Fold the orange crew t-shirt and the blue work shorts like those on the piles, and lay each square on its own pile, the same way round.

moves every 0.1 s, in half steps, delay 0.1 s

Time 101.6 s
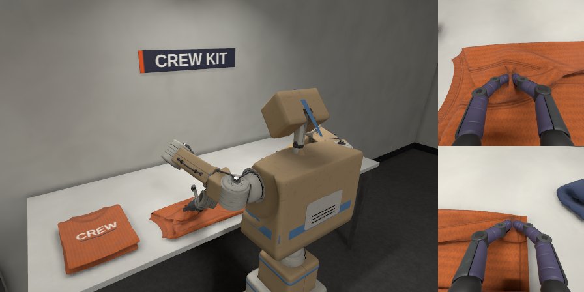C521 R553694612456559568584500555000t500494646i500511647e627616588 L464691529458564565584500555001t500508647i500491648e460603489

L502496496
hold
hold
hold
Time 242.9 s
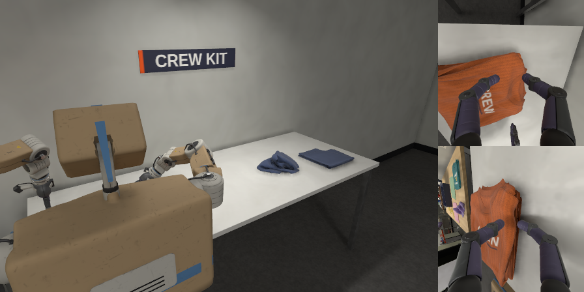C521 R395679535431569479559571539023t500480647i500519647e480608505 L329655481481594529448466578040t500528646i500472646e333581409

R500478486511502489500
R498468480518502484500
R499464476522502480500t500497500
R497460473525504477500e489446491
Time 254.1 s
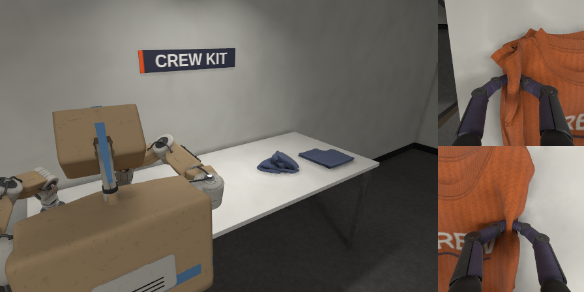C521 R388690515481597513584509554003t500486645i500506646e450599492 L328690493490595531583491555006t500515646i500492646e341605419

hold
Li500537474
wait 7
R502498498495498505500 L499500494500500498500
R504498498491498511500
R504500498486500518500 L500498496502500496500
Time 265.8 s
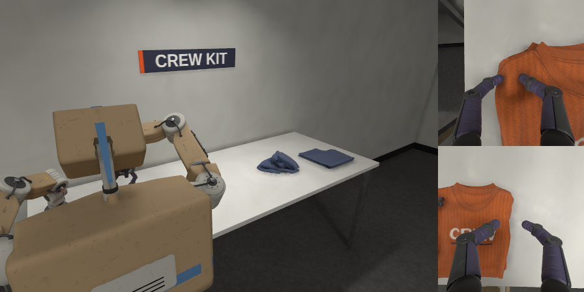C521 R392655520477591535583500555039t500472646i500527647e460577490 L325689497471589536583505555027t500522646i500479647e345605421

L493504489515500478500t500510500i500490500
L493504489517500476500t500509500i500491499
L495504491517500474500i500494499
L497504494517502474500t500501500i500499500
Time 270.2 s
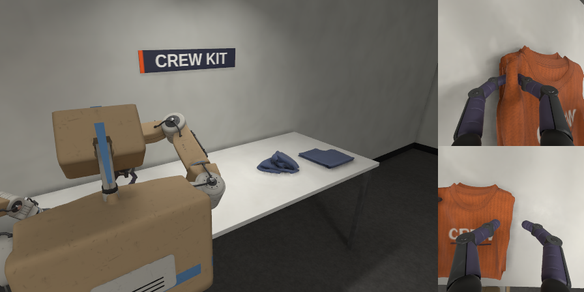C521 R392655520477591535583500555039t500472646i500527647e460577490 L324691497512578562572450548009t500514645i500489645e319613401

L498498496515500478500
L500496496517500474500
L498496496519500474500
L500496496519500474500
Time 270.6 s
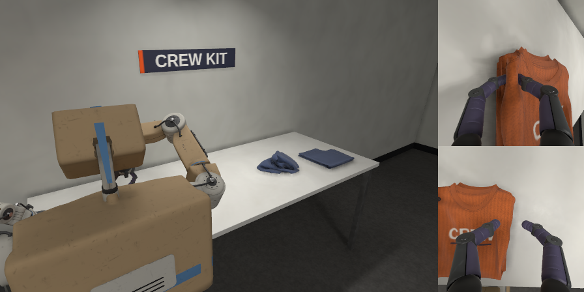C521 R391655520477591535583500555039t500472646i500527647e460577490 L324691497523569569564436543008t500514645i500489645e316618396

L500498496519500474500i500515494
L500498496517500474500
L500496496517500474500t500485494i500519492
L500496496517500476500t500486494i500517492
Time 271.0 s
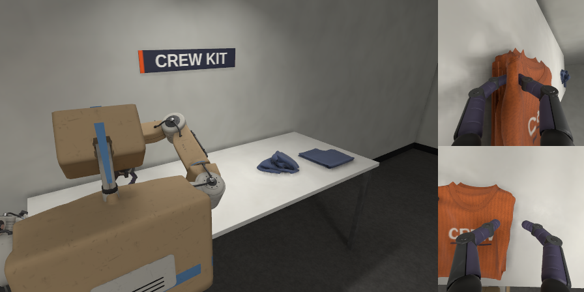C521 R391655520477591535583500555039t500472646i500527647e460577490 L324691496534555576551421534008t500515645i500490644e314626392

L500498496516500480500i500516493
L500498496512500483500i500516493
L502496498510500487500t500487494i500514494
hold
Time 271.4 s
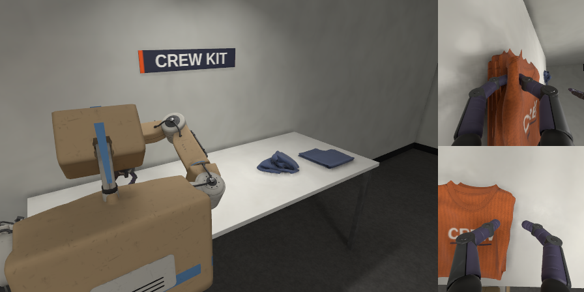C521 R391655520477591535583500555039t500472646i500527647e460577490 L324690496541541581538411525008t500515646i500491644e316633390

hold
hold
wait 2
L504494496
hold
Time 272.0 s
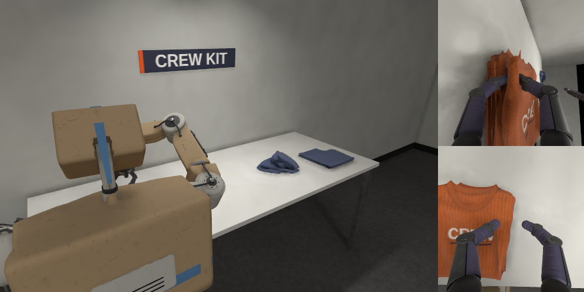C521 R391655520477591535583500555039t500472646i500527647e460577490 L324690496542538582536410523008t500515646i500491644e316635390

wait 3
Lt500490496i500510496
Lt500498498i500499500
Lt500505500i500490502
Lt500506500i500488502
Lt500506501i500489502
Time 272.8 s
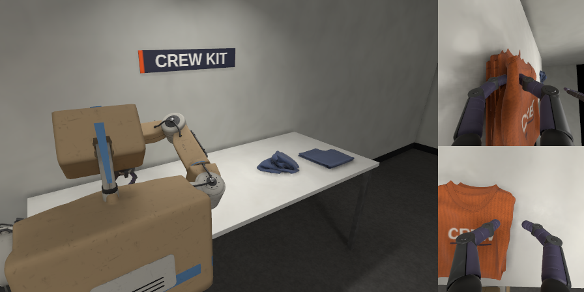C521 R391655520477591535583500555039t500472646i500527647e460577490 L324690496542538582536410523013t500517645i500487645e316635390

Li500491502
Lt500501500i500492502
Lt500499500i500492502
Li500492502
Li500492502
Li500492502
hold
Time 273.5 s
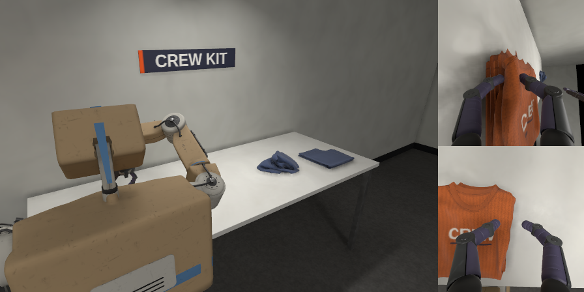C521 R391655520477591535583500555039t500472646i500527647e460577490 L324689496542538582536410523026t500522646i500480646e316635390

Li500492503
hold
Lt500501500i500491503
L501498490i500490502
L496496479
L490492467
L485484458i500502499
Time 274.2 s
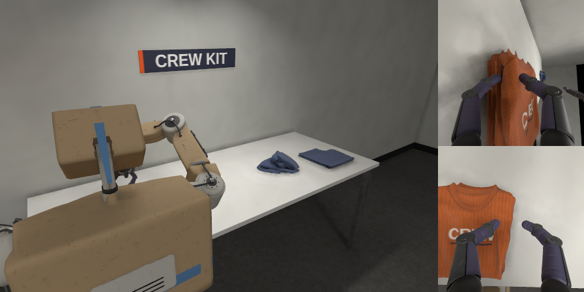C521 R391655520477591535583500555039t500472646i500527647e460577490 L323690494542538582536410524034t500523646i500472648e315634388

L483478460495500507500i500506499
L485474470490502515500i500507499
L488466480485502522500i500505499
L490462485483502526500
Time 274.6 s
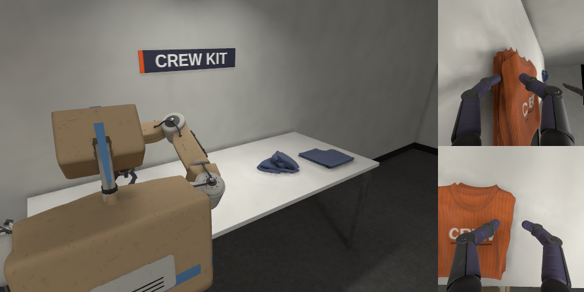C521 R391655520477591535583500555039t500472646i500527647e460577490 L319686487540543581540412526031t500523646i500475647e309629381

L493460487483500526500
L497462490483500522500
L501466494486500518500
L500472498490500515500
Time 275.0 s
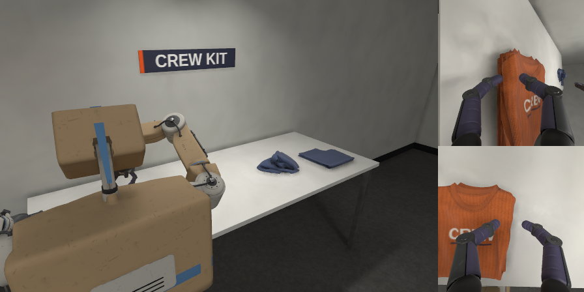C521 R391655520477591535583500555039t500472646i500527647e460577490 L317680484532557575554424535029t500523646i500477647e306616379

L502484498
hold
hold
L508488499495500507500t500503500i500497500
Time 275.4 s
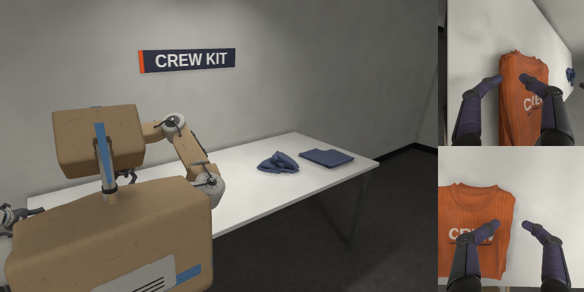C521 R391655520477591535583500555039t500472646i500527647e460577490 L317677484528563573559429539029t500523646i500477647e306612380

L514480498490502513500t500506500i500495500
L523470497486502520500
L525468495481500524500
L527462495481500526500
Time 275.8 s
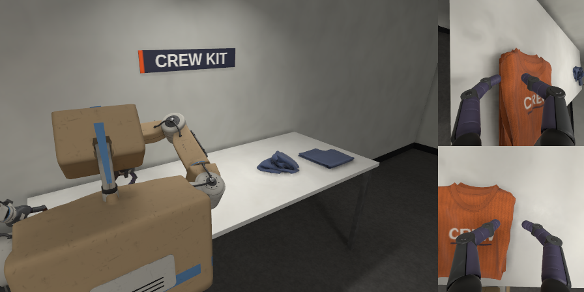C521 R391655520477591535583500555039t500472646i500527647e460577490 L319674484523569569564436542037t500528646i500474647e307607381

L527464495481500526500
L527464495479502528500
L527464495479502528500
L527464497479500528500
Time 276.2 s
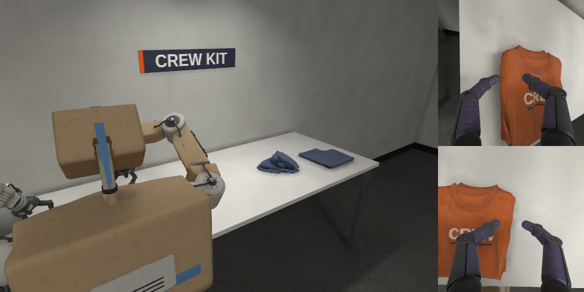C521 R391655520477591535583500555039t500472646i500527647e460577490 L323668483510580559575455549040t500529646i500472647e311596388

L527464497481500528500
L525464495481500528500
L525466495481500528500
L525468495481500526500
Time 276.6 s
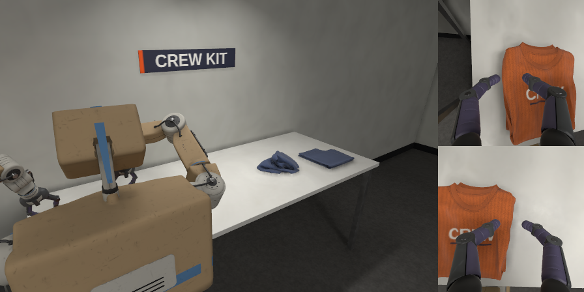C521 R392655520477591535583500555039t500472646i500527647e460577490 L327661482494588548581477553040t500529646i500472647e320585397

L523470495483500522500
L519474496486500518500
L513484495490500513500
L508490497495500507500
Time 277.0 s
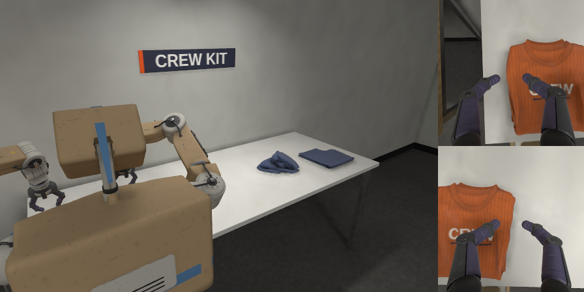C521 R392655520477591535583500555039t500472646i500527647e460577490 L331656481479590537584496555040t500529646i500472647e331578404

hold
hold
hold
hold
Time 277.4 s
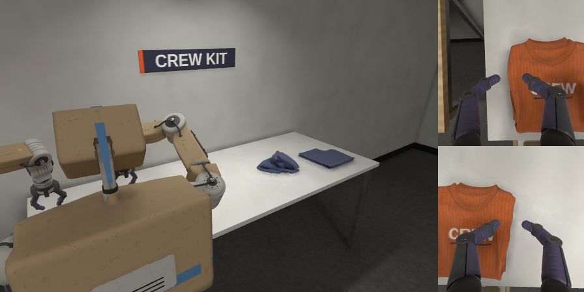C521 R392655520477591535583500555039t500472646i500527647e460577490 L332655481476591535584500555040t500529646i500472647e333577406

hold
L500500498
L498500498
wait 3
B500499500
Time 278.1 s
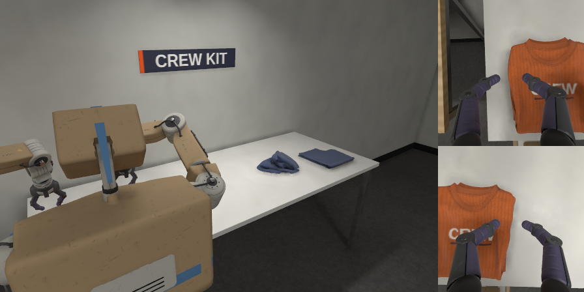C521 R392655520477591535583500555039t500472646i500527647e460577490 L331655481477591535584500555040t500529646i500472647e333577406

B500497500
B500493500
B500489500
B500485500
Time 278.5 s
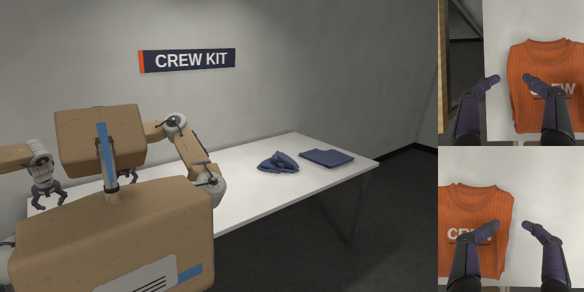C521 R393655521477591535583500555039t500472646i500527647e461577491 L333655482477591535584500555040t500529646i500472647e334577407

B500481500
B500476500
B500472500
B500469500
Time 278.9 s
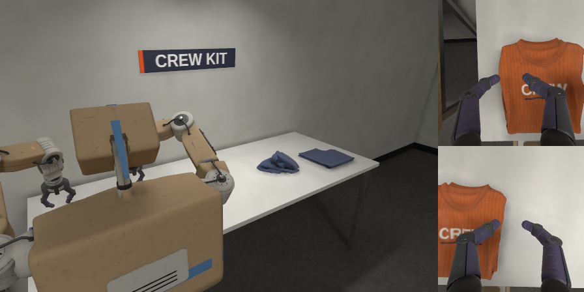C521 R400655526477591535583500555039t500472646i500527647e467577495 L340655486477591535584500555040t500529646i500472647e340577411

B500465500
B499462500
B499458500
B500454500
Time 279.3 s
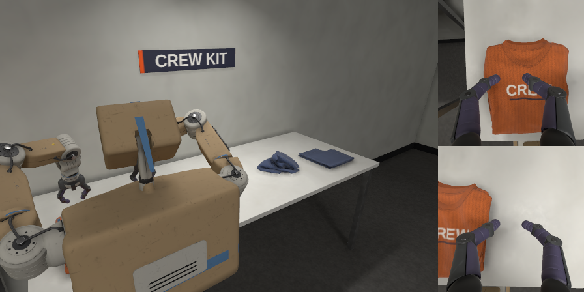C521 R412655533477591535583500555039t500472646i500527647e479577503 L352655494477591535584500555040t500529646i500472647e352577418

B500451500
B500449500
B500446500
B500443500
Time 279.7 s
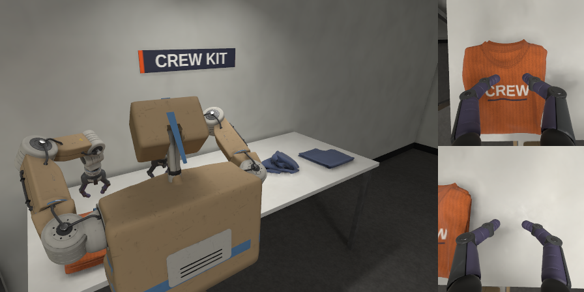C521 R429655545477591535583500555039t500472646i500527647e495577514 L369655506477591535584500555040t500529646i500472647e368578429

B499440500
B499435500
B499434500
B500433500
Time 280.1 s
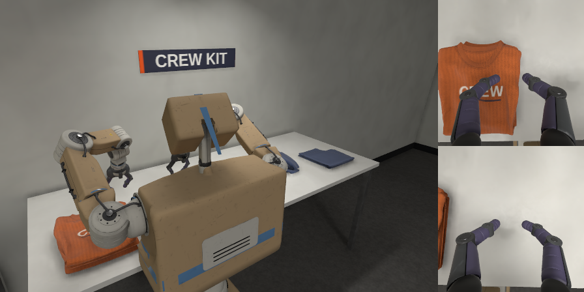C521 R450655558477591535583500555039t500472646i500527647e516577527 L390655519477591535584500555040t500529646i500472647e389577443

L500498496 B500430501
B500428501
B499424500
B499423500
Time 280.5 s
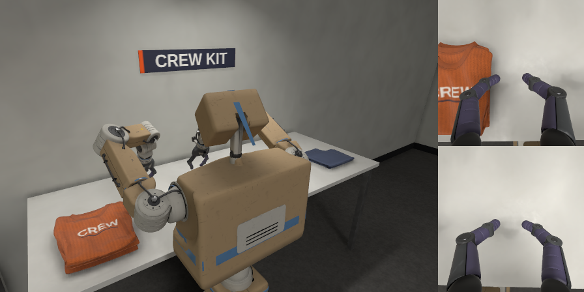C521 R474655574477591535583500555039t500472646i500527647e539577543 L413655535477591535584500555040t500529646i500472647e412577458

B500423500
B500423500
B499422500
B499419500
